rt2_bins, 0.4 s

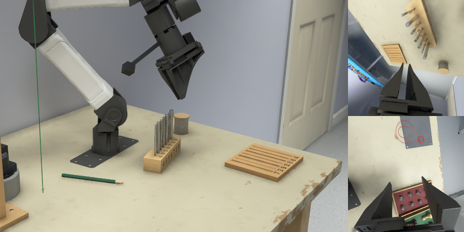R 266 -339 123, 32 27 -91, 95 -9 31, 75. L 223 365 157, 48 17 -86, -77 55 -32, 13. Camera 807 -725 544, -45 83 -34, 87 49 3

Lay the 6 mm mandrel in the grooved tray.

0 128 128 128 128 128 128 0 116 119 130 150 136 77 210
